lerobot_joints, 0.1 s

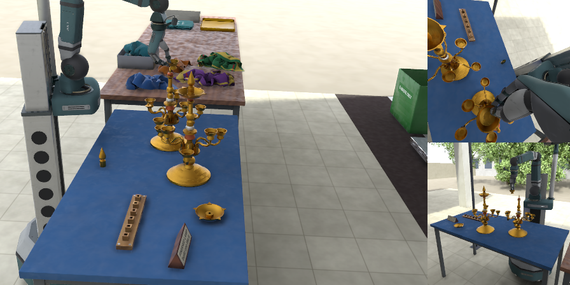R joints 24 -3 107 77 141, 435 -156 401, 57 16 -81, -78 -20 -59, 0, tips 15 41 124, 20 53 125, 4 52 125. Torso joints 582. Base. Camera 175 -2044 931, 22 88 -42, 97 -22 4
{"j1.pos": 24.0, "j2.pos": -2.7, "j3.pos": 106.7, "j4.pos": 77.1, "j5.pos": 141.4, "grip.pos": 0, "thumb_x.pos": 15.1, "thumb_y.pos": 41.4, "thumb_z.pos": 123.9, "index_x.pos": 20.3, "index_y.pos": 53.4, "index_z.pos": 125.1, "middle_x.pos": 4.3, "middle_y.pos": 51.7, "middle_z.pos": 125.0, "t1.pos": 581.7, "forward.pos": 0.0, "left.pos": 0.0, "turn_left.pos": 0.0}

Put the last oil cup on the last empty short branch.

{"j1.pos": 21.3, "j2.pos": -9.8, "j3.pos": 117.2, "j4.pos": 75.6, "j5.pos": 148.6, "grip.pos": 0, "thumb_x.pos": 16.3, "thumb_y.pos": 54.2, "thumb_z.pos": 119.0, "index_x.pos": 19.8, "index_y.pos": 43.7, "index_z.pos": 121.2, "middle_x.pos": 4.6, "middle_y.pos": 47.2, "middle_z.pos": 122.9, "t1.pos": 581.7, "forward.pos": 0.2, "left.pos": 0.0, "turn_left.pos": 0.0}
